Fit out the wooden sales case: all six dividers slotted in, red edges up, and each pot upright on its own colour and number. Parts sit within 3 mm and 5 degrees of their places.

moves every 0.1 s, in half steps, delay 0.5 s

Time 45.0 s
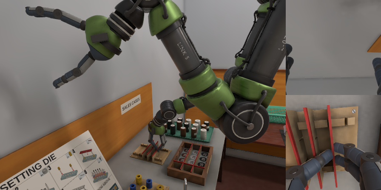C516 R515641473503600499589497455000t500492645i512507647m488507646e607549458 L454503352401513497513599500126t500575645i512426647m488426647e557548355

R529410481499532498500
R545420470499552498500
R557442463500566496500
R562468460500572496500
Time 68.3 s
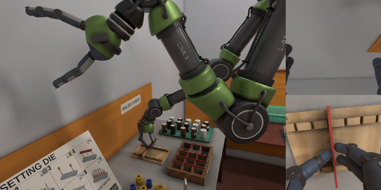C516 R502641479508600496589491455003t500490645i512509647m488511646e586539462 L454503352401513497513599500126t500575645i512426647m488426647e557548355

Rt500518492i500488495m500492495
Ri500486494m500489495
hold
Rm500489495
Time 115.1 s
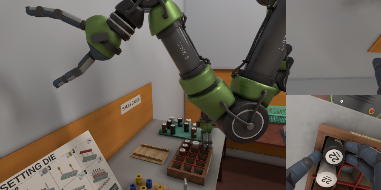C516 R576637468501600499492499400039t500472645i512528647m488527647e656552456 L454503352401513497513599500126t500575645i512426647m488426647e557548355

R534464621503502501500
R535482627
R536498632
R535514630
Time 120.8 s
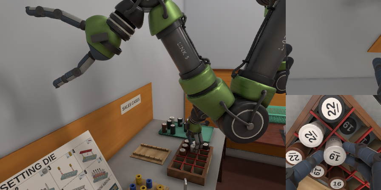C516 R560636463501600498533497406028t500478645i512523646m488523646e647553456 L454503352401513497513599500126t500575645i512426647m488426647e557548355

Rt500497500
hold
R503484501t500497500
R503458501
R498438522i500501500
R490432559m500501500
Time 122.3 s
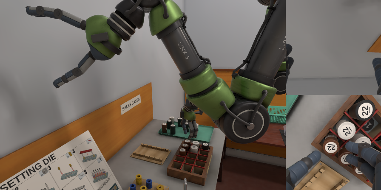C516 R555625484501600497533497406040t500471645i512528646m488528646e643553453 L454503352401513497513599500126t500575645i512426647m488426647e557548355

R468498650
R469500649504500500500
R469502649
R471508636
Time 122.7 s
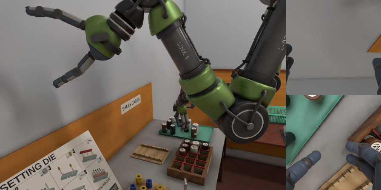C516 R550625508501600498534498406040t500471645i512528646m488528646e631553458 L454503352401513497513599500126t500575645i512426647m488426647e557548355

R476520612
R484524578
R494518542
hold
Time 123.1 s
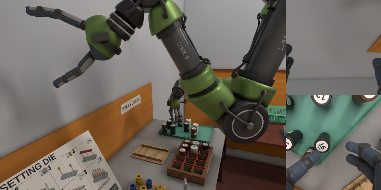C516 R544625532501600499534498406040t500471645i512528646m488528646e617551469 L454503352401513497513599500126t500575645i512426647m488426647e557548355

hold
R502498499501502502500
hold
R500500500501500502500
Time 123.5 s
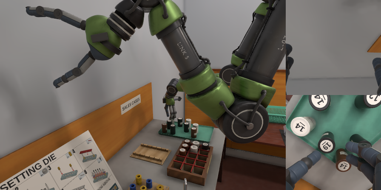C516 R540629549501600499534499406040t500471645i512528646m488528646e608546480 L454503352401513497513599500126t500575645i512426647m488426647e557548355

hold
R502498499
hold
hold
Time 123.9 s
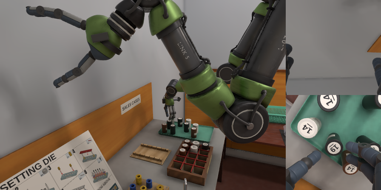C516 R540629551501600500533500406040t500471645i512528646m488528646e608545480 L454503352401513497513599500126t500575645i512426647m488426647e557548355

R503514498
R503530498
R503542498
R502542499t500503500i500497500m500497500
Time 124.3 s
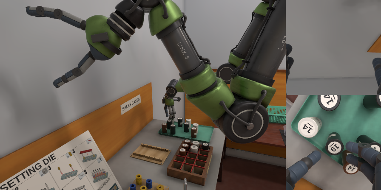C516 R540629551500600500533500406040t500471645i512528646m488528646e608546480 L454503352401513497513599500126t500575645i512426647m488426647e557548355

R502530499i500496500m500496500
R502520499t500504500
Rt500503501i500496501m500496501
R502502499t500504501i500496501m500496501
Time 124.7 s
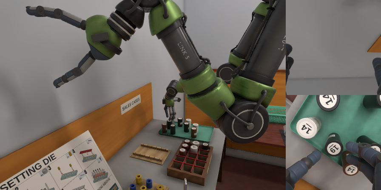C516 R540632550500600500533500406040t500471645i512528646m488528646e607545481 L454503352401513497513599500126t500575645i512426647m488426647e557548355

Ri500496500m500496500
Rt500503499i500498499m500498499
Rt500509497i500494498m500493498
Rt500514494i500490496m500489496
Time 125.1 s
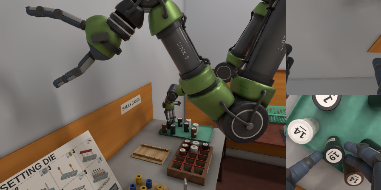C516 R540637550500600500534500406034t500474645i512525646m488525646e605544482 L454503352401513497513599500126t500575645i512426647m488426647e557548355

R502488499t500515494i500489496m500488496
R502468499t500515495i500487496m500486496
R502436496
R503402494
R511392471
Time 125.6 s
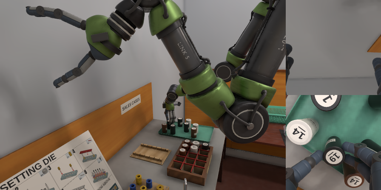C516 R540637550500600500533500406029t500477645i512522647m488523647e605544482 L454503352401513497513599500126t500575645i512426647m488426647e557548355

R522402437
R534432402
R541460378
R547482368
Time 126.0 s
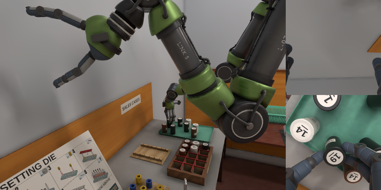C516 R540632550500600500533500406027t500478644i512521646m488523646e608546480 L454503352401513497513599500126t500575645i512426647m488426647e557548355

R548494362
R549500364
R547500365
R547500365
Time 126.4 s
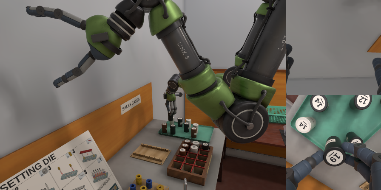C516 R543617541500600501533501406027t500478644i512521646m488522647e619551469 L454503352401513497513599500126t500575645i512426647m488426647e557548355

R546500363
R546500363
R547500365
R547500365
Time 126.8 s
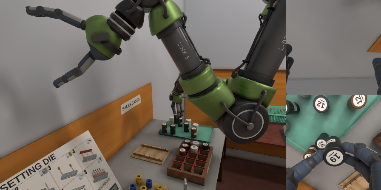C516 R551616519500600501533501406027t500478644i512521646m488522647e633554457 L454503352401513497513599500126t500575645i512426647m488426647e557548355

R547500365
R547502365
R547504365
R544510376
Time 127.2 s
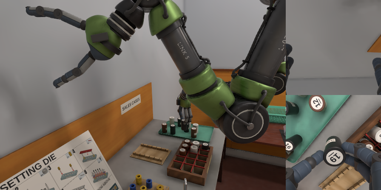C516 R558616497500600501533501406027t500478644i512521646m488522647e647553452 L454503352401513497513599500126t500575645i512426647m488426647e557548355

R536518394
R525520423
R516516456
hold
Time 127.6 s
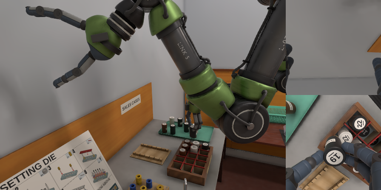C516 R565616475500600501533501406027t500478644i512521646m488522647e658551455 L454503352401513497513599500126t500575645i512426647m488426647e557548355

hold
hold
hold
R503528501496500500500
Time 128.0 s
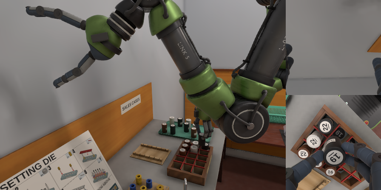C516 R570619459500600501533501406027t500478644i512521646m488522647e660551460 L454503352401513497513599500126t500575645i512426647m488426647e557548355

R503556501494502501500
R503582501
R503586501
R503570501498500501500
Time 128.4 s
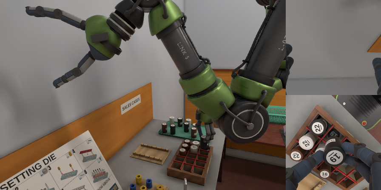C516 R571619458500600500533500406027t500478644i512521646m488522647e660551460 L454503352401513497513599500126t500575645i512426647m488426647e557548355

R503548501t500511497i500491498m500489497
R502526499t500504499i500497499m500496499
R502514499t500499500i500501500m500501500
Rt500498500i500502500m500502500
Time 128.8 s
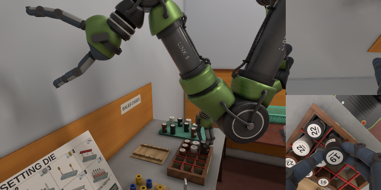C516 R571630458500600498533498405027t500478644i512521646m488522647e658551460 L454503352401513497513599500126t500575645i512426647m488426647e557548355

Rt500497500i500503500m500503500
Rt500497500i500503500m500503500
Rm500503500
Rt500498500i500503500
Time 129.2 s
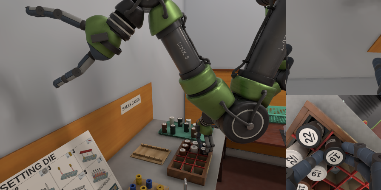C516 R571636458500600497533497406029t500477645i512522646m488523647e657551459 L454503352401513497513599500126t500575645i512426647m488426647e557548355

Rt500498500
R503486501
R503460501
R503438521
R503426554
R503436590t500499501
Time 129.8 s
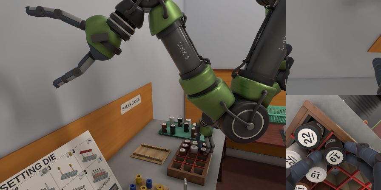C516 R571637458500600497533498406038t500472645i512527647m488528647e657551459 L454503352401513497513599500126t500575645i512426647m488426647e557548355

R504456617502500499500
R504478633
R506492639
R505498642
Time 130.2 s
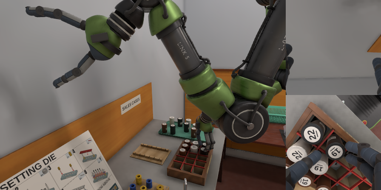C516 R571629460500600497533497406039t500472645i512527647m488528647e659551459 L454503352401513497513599500126t500575645i512426647m488426647e557548355

R505498642504500500500
R505500642
R506500644
R506500644
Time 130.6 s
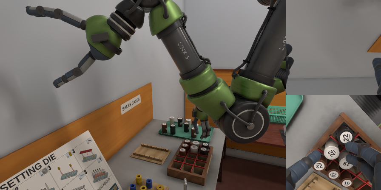C516 R571624480500600497533497406040t500470646i512527647m488528647e661550451 L454503352401513497513599500126t500575645i512426647m488426647e557548355

R506498644
R505498642503500501500
R505498642
R505502642504500500500
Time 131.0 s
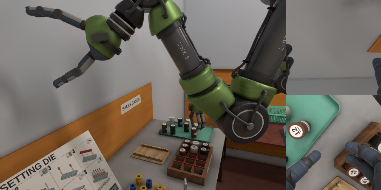C516 R572624502501600498533498406040t500470646i512527647m488528647e652552446 L454503352401513497513599500126t500575645i512426647m488426647e557548355

R505506642
R506516628
R505528603503500501500
R505532569
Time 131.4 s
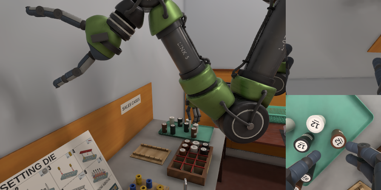C516 R572624525500600498533498406040t500470646i512527647m488528647e640554451 L454503352401513497513599500126t500575645i512426647m488426647e557548355

hold
R501510513
hold
hold
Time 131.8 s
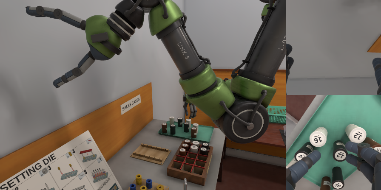C516 R573626546500600499533499406040t500470646i512527647m488528647e630553463 L454503352401513497513599500126t500575645i512426647m488426647e557548355

hold
R502516499
R504532500
R504542500
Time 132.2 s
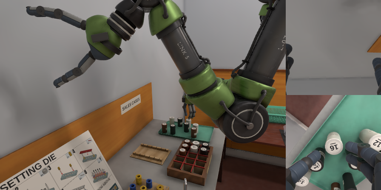C516 R573629551500600500533500406040t500470646i512527647m488528647e628553466 L454503352401513497513599500126t500575645i512426647m488426647e557548355

R503542498t500505500i500496500m500495500
R503532498t500506500i500495500
R502522499t500506500m500495500
Rt500505500i500495500m500495500
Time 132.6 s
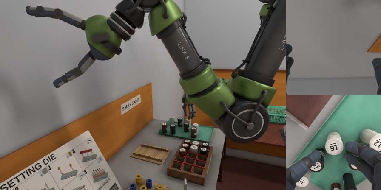C516 R573631551500600500533500406040t500470646i512527647m488528647e628553467 L454503352401513497513599500126t500575645i512426647m488426647e557548355

R502504499t500504498i500498499m500497499
Rt500510496i500494498m500492497
Rt500515494i500489497m500488496
Rt500515495i500489497m500487496
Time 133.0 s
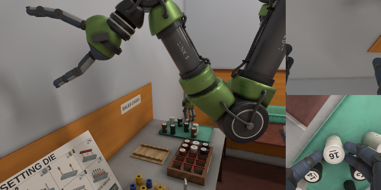C516 R573637551500600500533500406032t500475646i512524647m488524647e627552468 L454503352401513497513599500126t500575645i512426647m488426647e557548355

Ri500488497
R502488499m500487496
R502468499
R502434499
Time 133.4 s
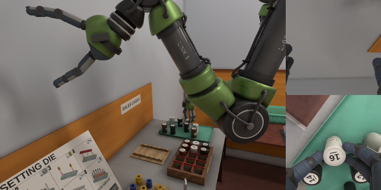C516 R573638551500600500533500406028t500478645i512522646m488523646e627552468 L454503352401513497513599500126t500575645i512426647m488426647e557548355

R500400496
R497386474
R489396437
R484426399
R478456372
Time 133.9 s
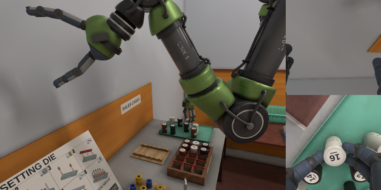C516 R573635551500600500533500406027t500478645i512522646m488523646e628552467 L454503352401513497513599500126t500575645i512426647m488426647e557548355

R477480359
R475494355
R477500354
R475500355
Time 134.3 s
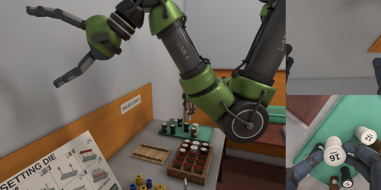C516 R572619546500600500533500406027t500478645i512522646m488523646e632553460 L454503352401513497513599500126t500575645i512426647m488426647e557548355

R475500355
R474500354497500499500
R474500354
R476502353
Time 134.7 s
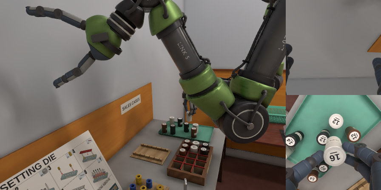C516 R568615523500600501533501406027t500478645i512522646m488523646e642553451 L454503352401513497513599500126t500575645i512426647m488426647e557548355

R474500354
R476502353
R474502354
R474504354
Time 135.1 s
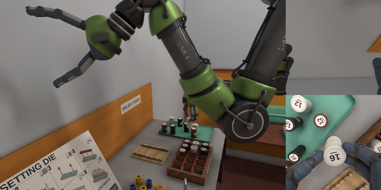C516 R564615500501600501533500406027t500478645i512522646m488523646e649553450 L454503352401513497513599500126t500575645i512426647m488426647e557548355

R477512366
R481524389
R488528422
R493522456
